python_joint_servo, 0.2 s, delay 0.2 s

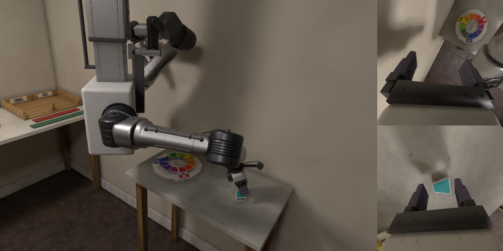R joints 96 31 -125 104 -120 56 -88, 554 -158 847, 39 -3 -92, -7 -100 0, 59. L joints 134 -14 43 137 40 111 -164, 130 374 1297, 50 -4 -87, -39 -90 -18, 94. Torso joints 465. Base. Camera 181 -1030 1534, 12 91 -41, 99 -11 5
right.servo_j([1.676, 0.544, -2.180, 1.822, -2.100, 0.970, -1.538])
right.gripper.move(0.059)
left.servo_j([2.339, -0.240, 0.757, 2.384, 0.690, 1.945, -2.864])
left.gripper.move(0.094)
torso.move(0.465)
base.move(0.000, 0.000, 0.000)

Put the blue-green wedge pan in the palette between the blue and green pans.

right.servo_j([1.628, 0.531, -2.187, 1.789, -2.143, 0.950, -1.522])
